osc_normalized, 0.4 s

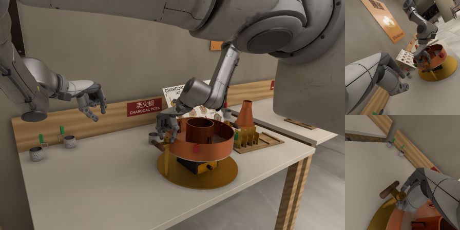R 545 105 174, 0 0 -100, 95 31 0, 17, tips 15 27 134, 16 74 135, 7 47 80, -11 44 71. L 547 360 319, 18 -38 -91, -38 82 -42, 8, tips 16 -33 134, 17 -67 136, 7 -47 80, -11 -43 71. Base. Camera -161 586 577, 76 -55 -34, -57 -82 3

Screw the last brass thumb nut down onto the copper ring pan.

[-0.004, -0.013, -0.005, 0.001, 0.006, -0.197, 1.00, 0.008, 0.033, -0.001, 0.001, -0.044, 0.000, 0.000, 0.000, 0.000, 0.000, 0.000, 0.000, 0.000, 0.000, 0.000, 0.000, 0.000, 0.000, 0.85, 0.000, 0.000, 0.000, 0.000, 0.000, 0.000, 0.000, 0.000, 0.000, 0.000, 0.000, 0.000, 0.000, 0.000, 0.000]
